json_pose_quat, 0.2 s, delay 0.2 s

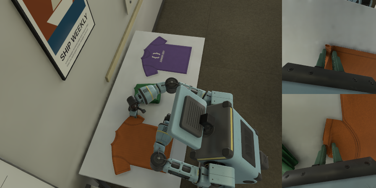R 672 -194 14, 1 0 -100, 7 100 0, 18. L 379 -93 14, 0 -1 -100, 8 100 -1, 19. Base. Camera 302 623 1638, 19 -52 -83, -98 -19 -10
{"right": {"position": [0.672, -0.194, 0.014], "rotation": [0.006, 0.034, 0.999, 0.000], "gripper": 0.018}, "left": {"position": [0.379, -0.093, 0.014], "rotation": [0.002, 0.041, 0.999, -0.004], "gripper": 0.019}, "base": [0.000, 0.000, 0.000]}

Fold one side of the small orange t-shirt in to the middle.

{"right": {"position": [0.673, -0.188, 0.012], "rotation": [0.003, 0.035, 0.999, 0.003], "gripper": 0.009}, "left": {"position": [0.379, -0.088, 0.011], "rotation": [0.003, 0.038, 0.999, -0.003], "gripper": 0.010}}
